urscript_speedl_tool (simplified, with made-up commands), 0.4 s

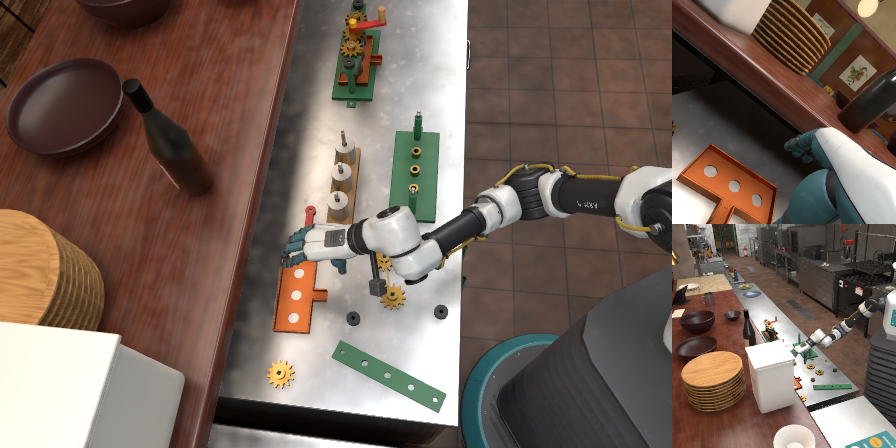R -145 952 381, -33 95 3, -94 -33 8, 96, tips 15 -11 123, 21 106 124, 4 106 125, -12 104 122, -28 102 103. Base. Camera 1078, -10 89 44, 99 11 0

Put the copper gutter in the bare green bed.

speedl(in_tool([-0.006, 0.052, 0.123, 0.51, -0.01, 0.01]), a=5)
rq_move(3)
set_thumb([0.000, -0.005, -0.002])
set_index([0.000, -0.003, 0.001])
set_middle([0.000, -0.005, 0.000])
set_ring([0.000, 0.000, 0.000])
set_little([0.003, -0.003, 0.003])
set_base([0.000, 0.000, 0.000])
